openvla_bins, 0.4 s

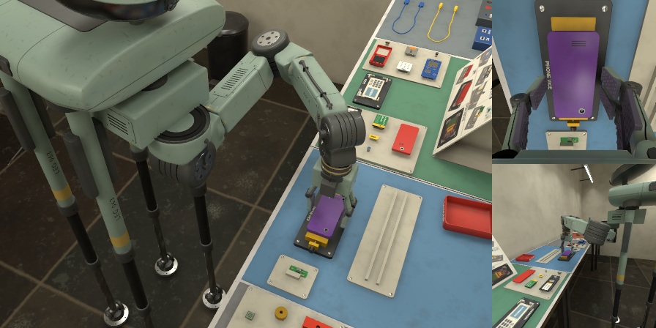R 188 106 1080, 1 69 72, 90 31 -31, 72. Base. Camera 897, -1 -69 -72

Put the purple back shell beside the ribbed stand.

128 128 128 128 128 128 104 128 128 128
